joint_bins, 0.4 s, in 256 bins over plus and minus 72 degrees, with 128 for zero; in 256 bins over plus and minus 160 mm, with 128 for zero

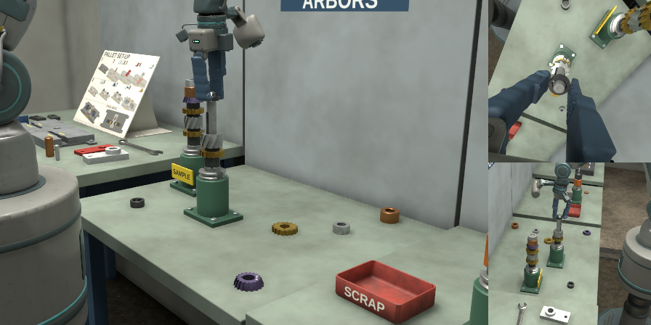R joints -16 19 107 2 50 76, 523 150 291, 6 4 -100, 87 49 7, 34. Torso joints 193. Base. Camera -21 -1020 473, 45 85 -26, 88 -47 0

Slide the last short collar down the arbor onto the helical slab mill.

128 131 131 128 122 128 0 128 128 128 128
